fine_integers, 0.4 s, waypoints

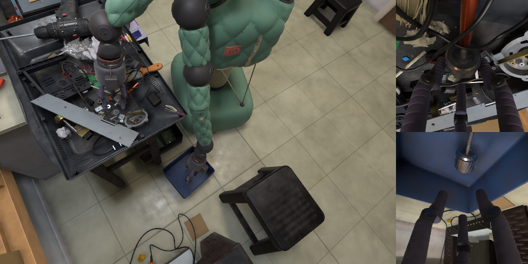R 515 -243 125, 34 -28 -90, 4 96 -28, 44. L 312 -492 604, 32 -18 -93, 48 88 0, 49. Camera 702 -365 1251, -34 18 -92, 22 97 10
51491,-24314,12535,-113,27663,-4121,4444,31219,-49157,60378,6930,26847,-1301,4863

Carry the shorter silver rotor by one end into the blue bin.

51494,-24310,12536,-115,27664,-4122,4442,31854,-49831,62720,6197,25100,-3184,3893
